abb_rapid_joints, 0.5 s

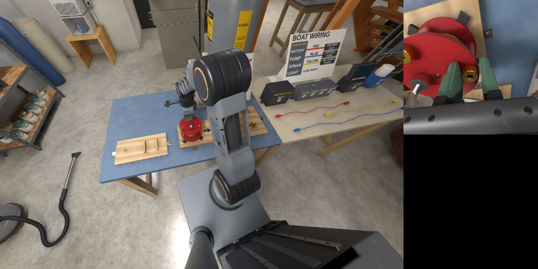R joints -4 24 112 0 44 105, 482 27 951, 0 0 -100, 98 -20 0, 27. Torso joints 522. Base. Head -22 58. Camera 4 141 1536, 49 -20 -85, -37 -93 0
MoveAbsJ [-3.7,24.5,111.6,0.0,43.9,105.2], vmax, fine, tool0;
g_MoveTo 27.3;
Set_torso [522.5];
Set_base [0.0,0.0,0.0];
Set_head [-22.0,58.0];

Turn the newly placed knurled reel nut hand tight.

MoveAbsJ [-3.6,24.5,111.6,0.1,43.8,41.1], vmax, fine, tool0;
